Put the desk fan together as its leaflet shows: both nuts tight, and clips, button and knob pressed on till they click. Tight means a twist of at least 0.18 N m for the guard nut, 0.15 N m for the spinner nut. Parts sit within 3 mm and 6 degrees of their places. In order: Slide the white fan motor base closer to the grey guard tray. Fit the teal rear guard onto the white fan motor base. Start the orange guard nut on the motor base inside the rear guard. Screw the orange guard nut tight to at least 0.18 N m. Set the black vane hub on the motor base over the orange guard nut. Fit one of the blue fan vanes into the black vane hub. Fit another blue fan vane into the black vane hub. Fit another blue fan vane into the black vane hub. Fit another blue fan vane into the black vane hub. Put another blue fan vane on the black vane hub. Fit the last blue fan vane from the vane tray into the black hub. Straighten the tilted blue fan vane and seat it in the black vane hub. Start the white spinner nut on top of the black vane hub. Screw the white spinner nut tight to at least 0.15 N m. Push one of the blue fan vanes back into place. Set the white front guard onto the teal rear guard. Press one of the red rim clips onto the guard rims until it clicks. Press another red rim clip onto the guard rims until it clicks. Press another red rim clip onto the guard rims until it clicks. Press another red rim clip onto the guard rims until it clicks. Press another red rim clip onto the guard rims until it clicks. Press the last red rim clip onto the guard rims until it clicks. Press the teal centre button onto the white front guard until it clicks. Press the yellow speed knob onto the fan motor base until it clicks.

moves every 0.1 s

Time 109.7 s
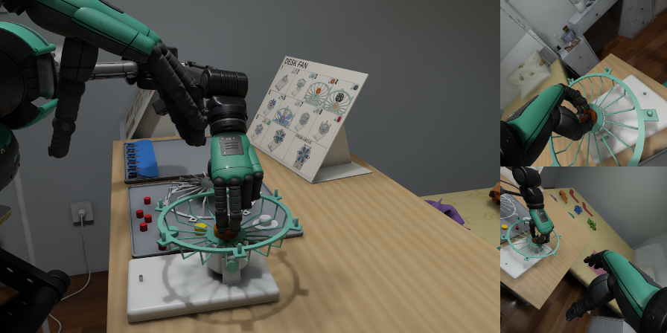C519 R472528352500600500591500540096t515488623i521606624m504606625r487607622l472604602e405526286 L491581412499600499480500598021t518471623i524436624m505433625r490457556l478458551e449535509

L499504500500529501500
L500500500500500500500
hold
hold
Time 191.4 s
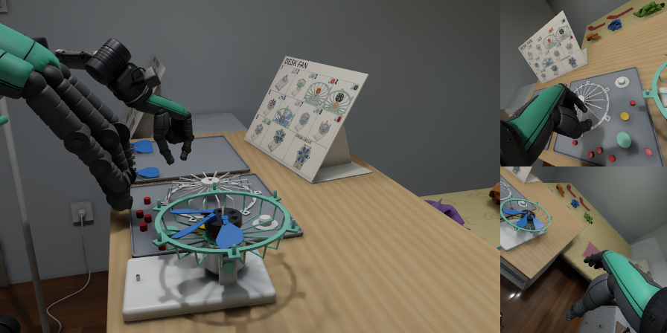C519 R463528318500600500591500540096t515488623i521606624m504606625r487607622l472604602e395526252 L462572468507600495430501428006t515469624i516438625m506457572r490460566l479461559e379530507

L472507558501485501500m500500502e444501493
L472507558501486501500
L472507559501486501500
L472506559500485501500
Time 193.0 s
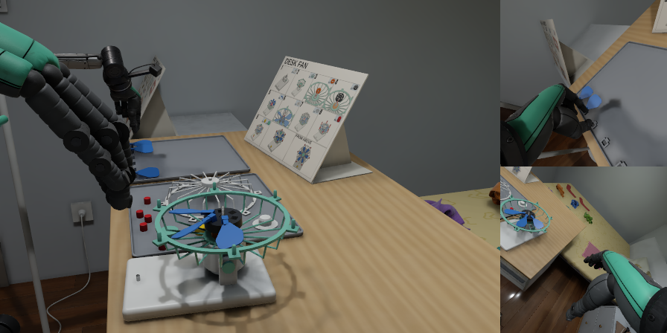C519 R463528318500600500591500540096t515488623i521606624m504606625r487607622l472604602e395526252 L417584567503600499507498400006t515469624i516438625m506457574r490460566l479461559e344529498

L474507557500485501500
L476506554501486501500
L481505543501489501500
L487503530501493501500
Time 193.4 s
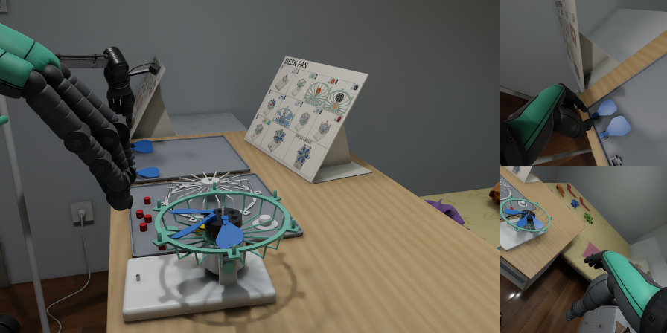C519 R463528318500600500591500540096t515488623i521606624m504606625r487607622l472604602e395526252 L408587586502600498524498403006t515469624i516438625m506457574r490460566l479461559e353530502

L494501516501496500500
hold
hold
hold
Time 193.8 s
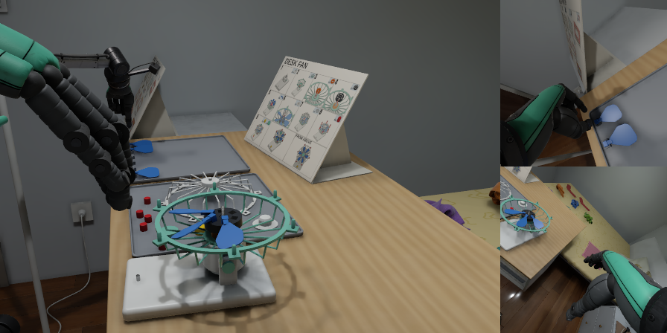C519 R463528318500600500591500540096t515488623i521606624m504606625r487607622l472604602e395526252 L407587591502600499528499404006t515469624i516438625m506457574r490460566l479461559e356530503

hold
L500500500
L500506500
L499518500
L499527499
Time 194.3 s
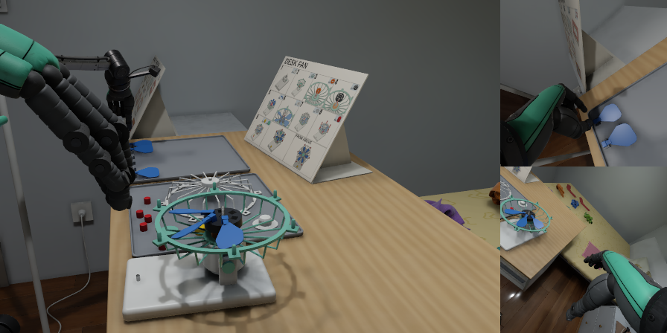C519 R463528317500600500591500540096t515488623i521606624m504606625r487607622l472604602e395526252 L407590590502600499527499404006t515469624i516438625m506457574r490460566l479461559e356530503

L499527499501500501500
L499523499
L499520500e503506501
L499515500
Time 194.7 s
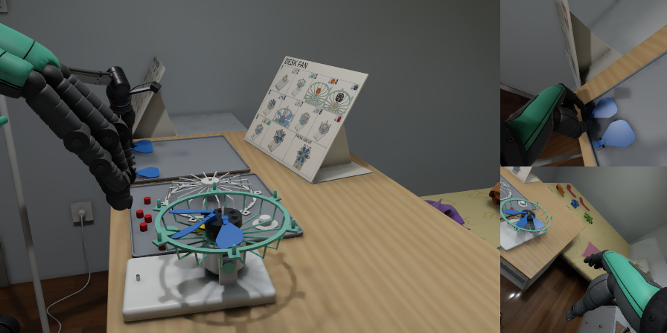C519 R463528318500600500591500540096t515488623i521606624m504606625r487607622l472604602e395526252 L406600590501600500527500404006t515469624i516438625m506457574r490460566l479461559e358532504

hold
hold
hold
Lt500496500i500505500
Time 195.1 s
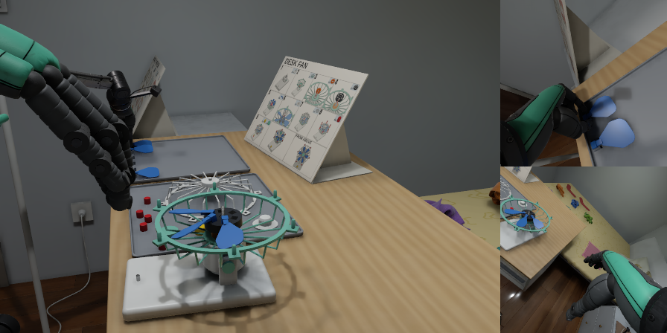C519 R463528318500600500591500540096t515488623i521606624m504606625r487607622l472604602e395526252 L406603590501600500527500404006t515469624i516438625m506457574r490460566l479461559e358532504

L500500500
Lt500496500i501505500
Lt500501500i500502500
Lt501496499i501505499r500500499
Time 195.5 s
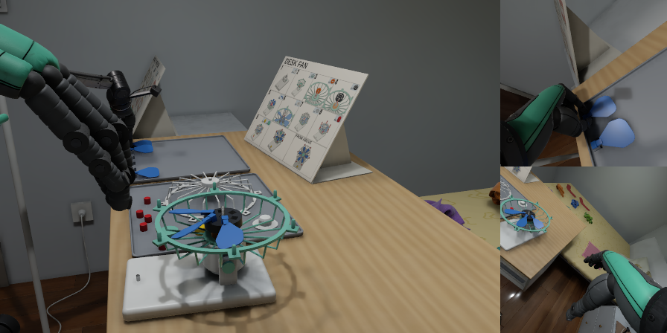C519 R463528317500600500591500540096t515488623i521606624m504606625r487607622l472604602e395526252 L406603590501600500528500404003t515467624i516441626m506457574r490460566l479461559e358532504

Lt501493498i501507497m500500497r500500497l500500497
Ll501500497
Lt500493498i501507498m500500497r500500497
Li501506499m500500497r500500497l501499498
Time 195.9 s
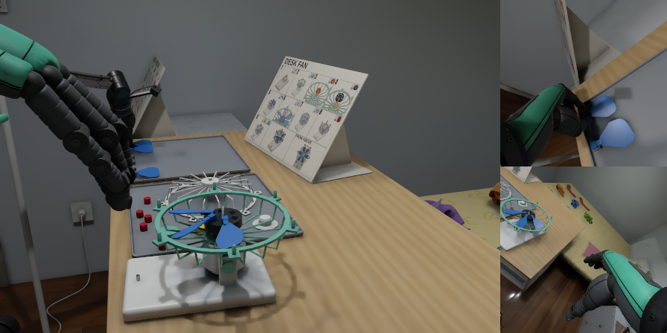C519 R463528317500600500591500540096t515488623i521606624m504606625r487607622l472604602e395526252 L406602590501600500528500404000t515465624i516444625m506457571r490460563l479461556e358532504

Lm500500497l500500498
Li501506498m500500497r500500497l500500498
L500500500m500500497l500500498
L500497500
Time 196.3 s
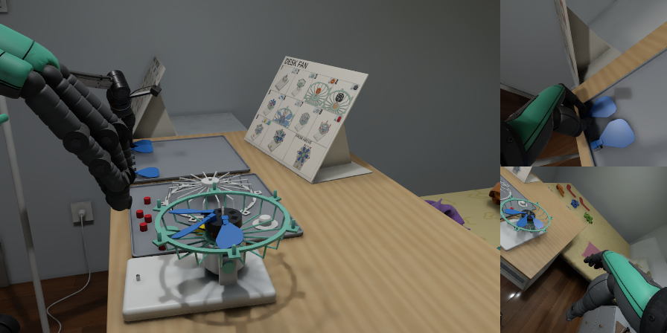C519 R463528318500600500591500540096t515488623i521606624m504606625r487607622l472604602e395526252 L406602590501600500528500404000t515465624i516444625m506456567r491460560l479460554e358532504

L502492497t501493498m500500497r499499498l500499499
L505485490500501500500
L511481478500502500500
L519482461500504499500
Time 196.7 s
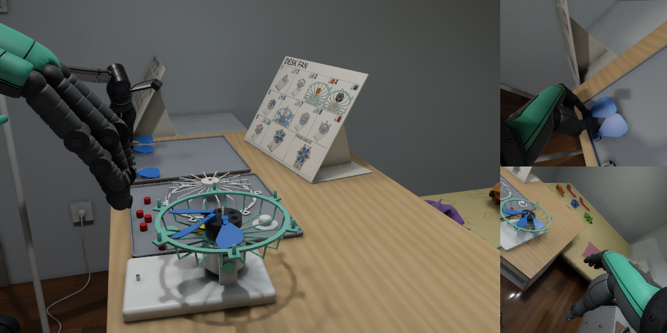C519 R463528318500600500591500540096t515488623i521606624m504606625r487607622l472604602e395526252 L409596584501600500526500403000t515465624i516444625m506456565r490459558l478459553e355531503

L526485448500505499500m500499499r500498499l500499499
L529487442500505500500
L530487440500505500500e490499495
L530487440499505499500e494501497
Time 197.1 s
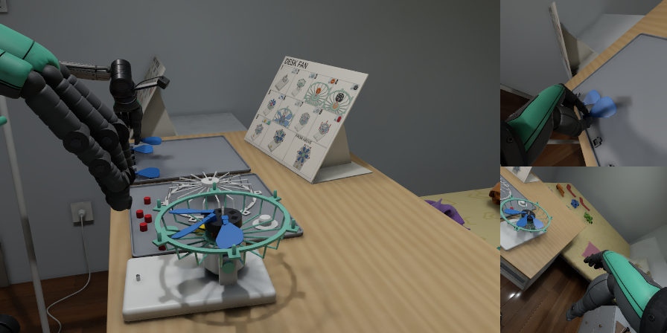C519 R463528318500600500591500540096t515488623i521606624m504606625r487607622l472604602e395526252 L421591560502600501518501402000t515465624i516444625m506455564r490457557l478459552e348529500

L530487441499505499500e498500499
L530486441499506500500e504499502
L530487440500506500500e509501504
L531486440500505500500e514502507
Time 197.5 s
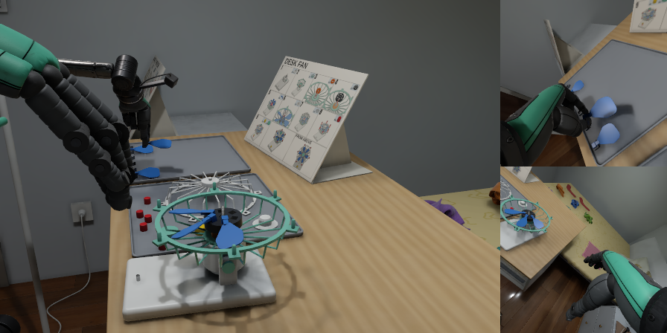C519 R463528318500600500591500540096t515488623i521606624m504606625r487607622l472604602e396526252 L431586538503600502512501401000t515465624i516444625m506455564r490457557l478459552e349529500

L531487440499505500500
L531487440499505500500
L530487440499506500500
L530486441500506499500
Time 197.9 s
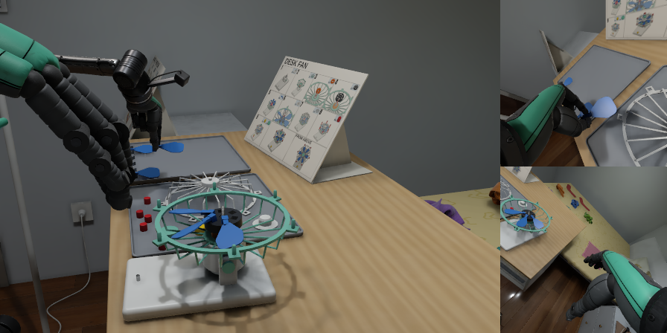C519 R463528318500600500591500540096t515488623i521606624m504606625r487607622l472604602e396526252 L445579510504600502503501400000t515465624i516444625m506455564r490457557l478459552e359529504

L531486440500505499500
L531486440500505500500
L526489450499505500500
L515493470
